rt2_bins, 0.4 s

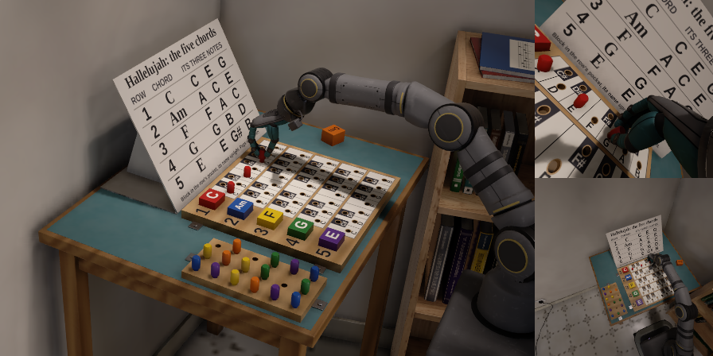R 667 -121 47, 0 0 -100, 100 1 0, 9, tips 13 28 104, 20 49 105, 5 50 105. Base. Camera 45 1283 918, 34 -78 -52, -90 -43 7

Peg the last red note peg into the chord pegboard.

0 128 128 125 126 125 128 255 128 128 128 128 128 128 128 128 128 128 128 128
